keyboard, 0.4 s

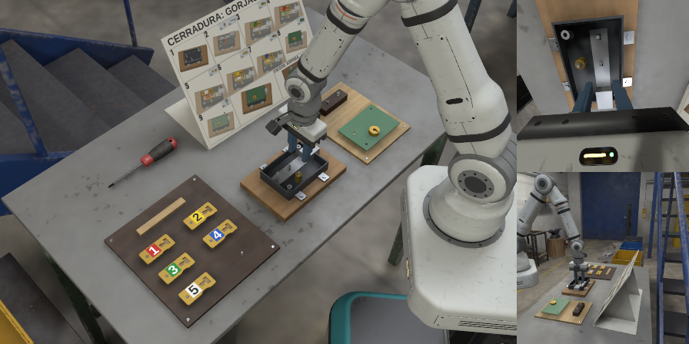R 99 1065 909, 0 100 0, -70 0 71, 33. Base. Camera 1124, 0 78 62, 100 0 0

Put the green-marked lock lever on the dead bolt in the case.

> a57 r9 s60 z16
